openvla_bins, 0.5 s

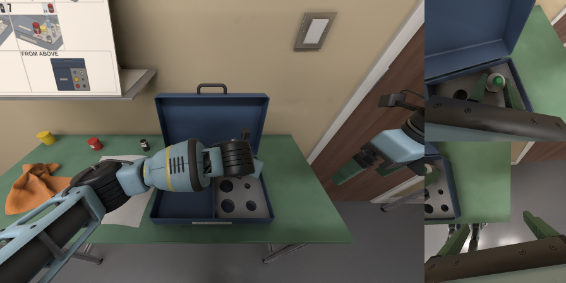R 330 72 311, -3 66 75, 98 -11 14, 110. L 117 84 504, 31 21 93, 86 35 -37, 32. Base. Head 0 44. Camera 460, 0 -72 -69

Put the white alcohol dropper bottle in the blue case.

128 128 128 128 128 128 255 128 128 128 128 128 128 105 128 128 128 128 128
